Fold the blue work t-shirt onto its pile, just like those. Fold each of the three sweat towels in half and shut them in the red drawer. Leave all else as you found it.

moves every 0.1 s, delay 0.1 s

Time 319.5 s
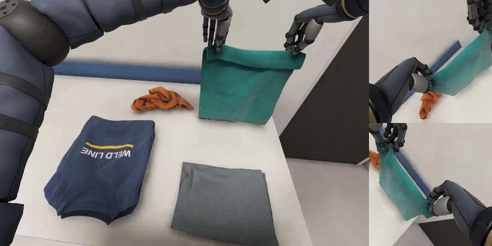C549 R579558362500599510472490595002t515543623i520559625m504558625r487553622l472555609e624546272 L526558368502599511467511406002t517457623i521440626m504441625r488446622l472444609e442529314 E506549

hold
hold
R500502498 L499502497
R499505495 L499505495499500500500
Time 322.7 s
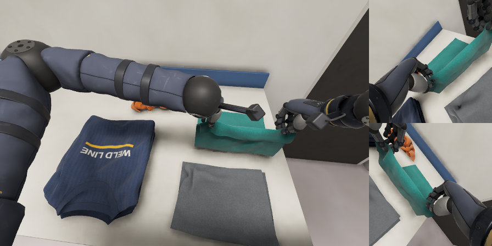C549 R574599322498600505472495596002t515542623i520559625m504558625r487553622l472555609e639557239 L522599328502600504467505406002t517457623i521440626m504441625r488446622l472444609e433544316 E506549

L500500500
hold
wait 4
R500500502 L500500503
R500500506499500500500 L500500507499500500500
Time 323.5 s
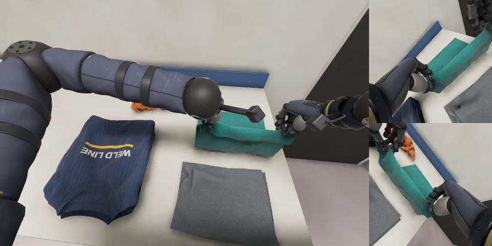C549 R574599323498600505472495596002t515542623i520559625m504558625r487553622l472555609e639558240 L522599329502600504467505406002t517457623i521440626m504441625r488446622l472444609e433545316 E506549

R501501511498500500500 L501501513498500500500
R501502515497500500500 L501502518497500500500e499500500
R502503517496500500500 L502503521496500500500
R502504518496500501500 L502504522497500501500
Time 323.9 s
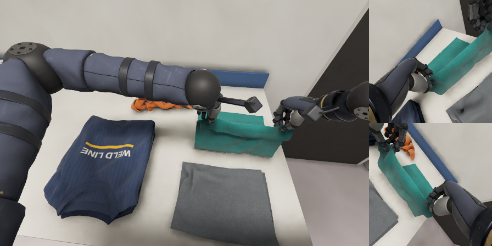C549 R575600328498600500472499596002t515542623i520559625m504558625r487553622l472555609e637559246 L522600336501600500467500406002t517457623i521440626m504441625r488446622l472444609e432546316 E506549

R502505518497500501500 L502505521497500501500
R502505518497500500500 L502506520496500500500
R502506518496500500500e495499516 L502506520496500500500
R502506518496500500500 L502506520497500500500
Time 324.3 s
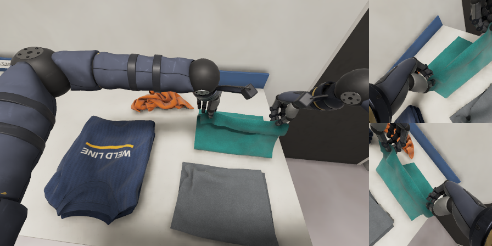C549 R576603336497600494472505596002t515542623i520559625m504558625r487553622l472555609e635559253 L523603345500600494467494406002t517457623i521440626m504441625r488446622l472444609e434548317 E506549

R502507519496500500500 L502508520497500500500e506503501
R502510519496500500500 L502510520496500500500
R503512519496500501500 L502511519496500500500
R503513519496500501500 L502512519496499501500
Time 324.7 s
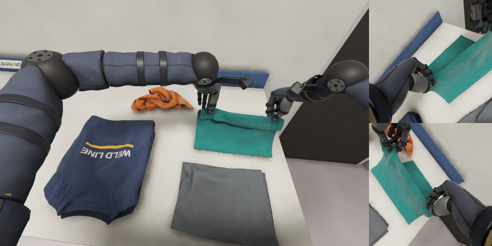C549 R577607344497599488472511595002t515542623i520559625m504558625r487553622l472555609e631560261 L525607353500599488467489406002t517457623i521440626m504441625r488446622l472444609e437550317 E506549

R502513519496500500500 L501513519496499501500
R502514518496500500500 L502514517496500500500
R502514517496500500500 L501514517496500500500
R502514516496500500500 L501514516496500500500
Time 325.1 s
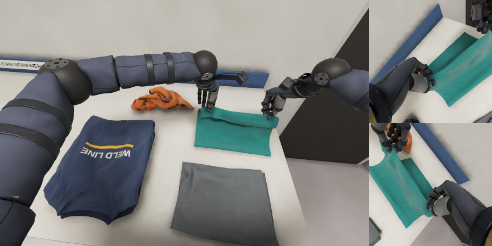C549 R578613352496598481472517594002t515542623i520559625m504558625r487553622l472555609e626563269 L525613361499598481467482407002t517458623i521440626m504441625r488446622l472444609e442555318 E506549

R502515515497500500500 L501515516496500500500
R502515515497500500500 L502516515497500501500
R502516514497500500500 L502516514497500501500
R501517514497500501500 L501517514497500500500
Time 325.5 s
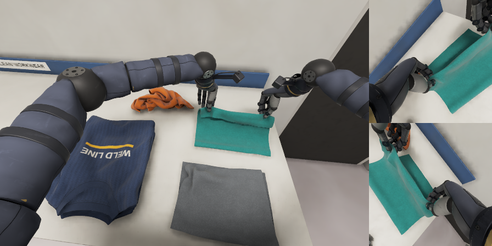C549 R578619358496597476471522593002t515542623i520559625m504558625r487553622l472555609e623565274 L526619366498597476467477408002t517458623i521441626m504441625r488446622l472444609e447558318 E506549

R501518513497501501500 L501518513497500500500
R501518512497501500500 L501518512497500500500
R501518511497500500500 L501518511497500500500
R501519510497500500500 L501518511497500501500
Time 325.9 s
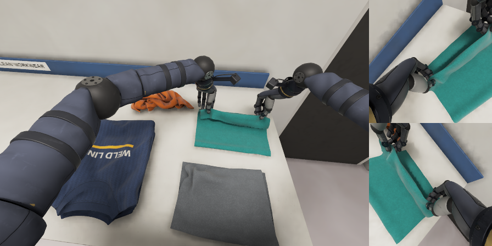C549 R579627363494596471472526592002t515542623i520559625m504558625r487553622l472555609e617568280 L527627372498596471467472410002t517458623i521441626m504441625r488446622l472444609e453563317 E506549

R501518509497500500500 L501518509497500501500
R501516507497500500500 L501517507497500500500
R501513505498500500500 L500513505498500500500
R500508503499500500500 L500508503
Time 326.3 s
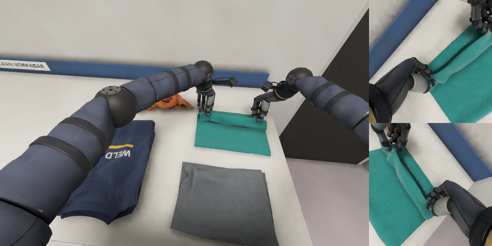C549 R579635367494594466471531591002t515542623i520559625m504558625r487553622l472555609e610572285 L527635375497594466467467412002t517458623i521441626m504441624r488446622l472444609e464569314 E506549

R500503501 L500504501
hold
hold
R500500500
hold
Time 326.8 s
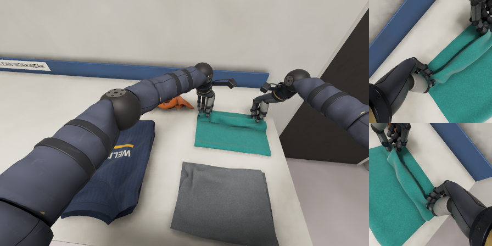C549 R580636367494594466472531591002t515542623i520559625m504558625r487553622l472555609e609573286 L527636376497594466467467412002t517458623i521441626m504441624r488446622l472444609e465570314 E506549

Rt502517493i500488496
R500499501t502511495i500490497m500495498r500501500l500501500 L500499501t500488495i500511497m500504499r500499500l500499500
Rt501500499i500497499m500500499r500506500l500505500 Lt499500500i500504499m500501500r500495500l500495500
R500499501t500492501i500501500m500503500r500508500l500506500 L500499501t498508502i500499500m500498501r500493500l500494500
Rt500492501i500502500r500507500l500506500 Lt498509501r500494500l500494500
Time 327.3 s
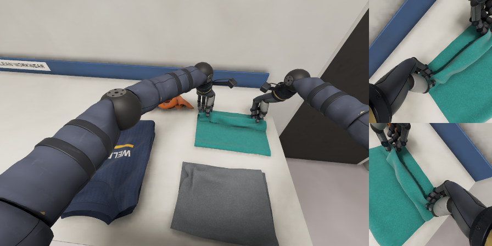C549 R580636368494594466471531591004t515540623i521558625m504558625r487556622l472558609e609573286 L527636376497594466467467411004t517460623i521441626m504441625r488444621l472442609e465569314 E506549

Rt499492501i500503500l500504500 Lt498508501i500498500
Rt500496501i500502500 L500500500i500499500
Rt500499500i500501500 Lt500501500
Rt500498500i500502500m500503500r500503500l500504500 L500500500t500502500i500497500m500497500r500497500l500497500
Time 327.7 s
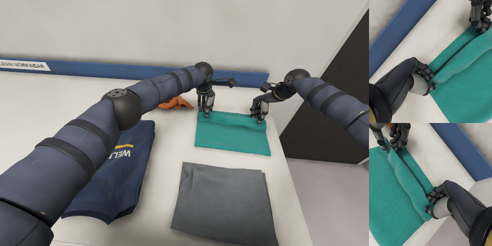C549 R580636368494594466471531591015t515532624i521561625m504561625r487561622l472563609e609573286 L527636376497594466467467411014t515468625i521439626m504439625r488439622l472437609e465569314 E506549

Ri500502500
R500499501 L500499500r500497500
hold
Rt500497500i500503500m500503500r500503500l500503500 Lt501503500i500497500m500497500r500497500l500497500
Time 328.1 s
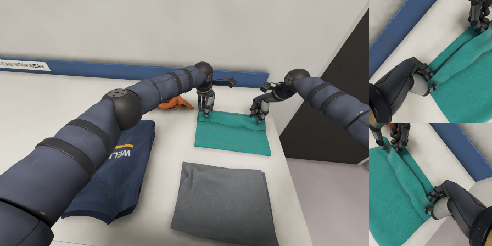C549 R580636368494594466471531591018t515530624i521563625m504564625r487564622l472566609e608573286 L527636377497594466467467412019t514470625i521436626m504437625r488436622l472434609e465569314 E506549

Lr500497500
R500498500501500499500t500496500i500504500m500504500r500504500l500504500 L500498500501500500500m500497500l500497500
R500493499506501497500t500496500i500504500m500503500r500504500l500503500e512493492 L500492500506500500500t500504500i500497500m500497500r500497500l500496500e485492505
R500486498511502496500t500496500i500504500m500504500r500504500l500503500 L499486499511500500500m500497500r500497500
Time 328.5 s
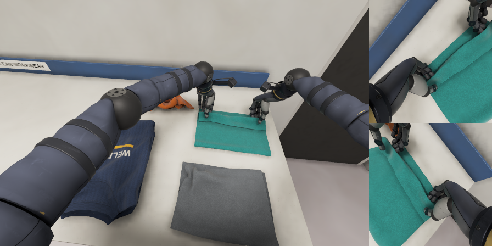C549 R580634368496595470473528592027t515526624i521567625m504568625r487568622l472570609e610571285 L527634377497595470467470410025t515473625i521433626m504433625r488433622l472431609e463568314 E506549

R499482496513502496500t500496500i500504500m500504500r500504500l500503500 L499482496513500500500t500505500i500496500m500496500r500495500l500495500
R499481497513502496500t500496500i500504500m500504500r500504500l500504500 L500482496513500500500t500502500r500497500l500498500
R499487497513502497500m500503500l500504500 L500488497513499499500t500504500i500496500m500496500r500496500l501496500
R499495497513502499500t500496500i500503500m500503500r500503500l500504500 L500495497513500498500r500498500
